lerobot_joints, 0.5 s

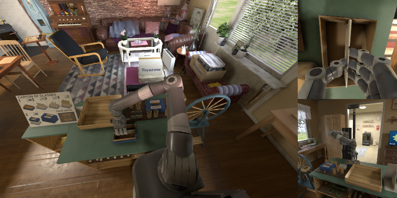R joints 26 77 70 114 126 -78 112, 459 224 75, -16 2 -99, -97 16 16, 0, tips 0 -11 175, 30 10 177, 0 10 177, -30 10 177. Torso joints 866. Base. Camera 31 133 915, 63 -20 -75, -29 -96 0
{"j1.pos": 26.5, "j2.pos": 76.8, "j3.pos": 69.5, "j4.pos": 114.1, "j5.pos": 125.8, "j6.pos": -78.3, "j7.pos": 112.1, "grip.pos": 0, "thumb_x.pos": 0.0, "thumb_y.pos": -10.6, "thumb_z.pos": 175.3, "index_x.pos": 30.3, "index_y.pos": 10.2, "index_z.pos": 177.2, "middle_x.pos": 0.0, "middle_y.pos": 10.2, "middle_z.pos": 177.2, "ring_x.pos": -30.3, "ring_y.pos": 10.0, "ring_z.pos": 177.5, "t1.pos": 866.3, "forward.pos": 0.0, "left.pos": 0.0, "turn_left.pos": 0.0}

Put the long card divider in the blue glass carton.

{"j1.pos": 26.3, "j2.pos": 77.9, "j3.pos": 68.6, "j4.pos": 113.8, "j5.pos": 124.3, "j6.pos": -77.5, "j7.pos": 112.0, "grip.pos": 0, "thumb_x.pos": 0.0, "thumb_y.pos": 6.3, "thumb_z.pos": 167.3, "index_x.pos": 30.3, "index_y.pos": 1.7, "index_z.pos": 173.9, "middle_x.pos": 0.0, "middle_y.pos": 1.8, "middle_z.pos": 174.0, "ring_x.pos": -30.3, "ring_y.pos": 0.8, "ring_z.pos": 174.0, "t1.pos": 865.5, "forward.pos": 0.0, "left.pos": 0.0, "turn_left.pos": 0.0}
